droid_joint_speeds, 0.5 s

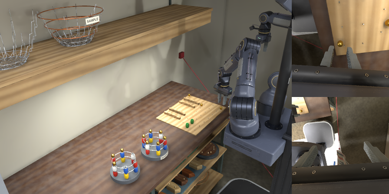R joints -17 -19 -22 103 -27 93 -6, 279 -377 377, 0 0 -100, 0 -100 0, 110. L joints -68 67 -32 92 24 44 113, 378 -132 66, 0 0 -100, 99 -12 0, 30. Torso joints 565. Base. Camera -429 1287 993, 65 -59 -48, -69 -73 -4

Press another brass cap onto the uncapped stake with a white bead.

[0.00, 0.00, 0.00, 0.00, 0.00, 0.00, 0.00, 0.00, 0.04, 0.10, 0.05, -0.01, 0.03, -0.10, -0.02, 0.73, 0.000, 0.000, 0.000, 0.000]
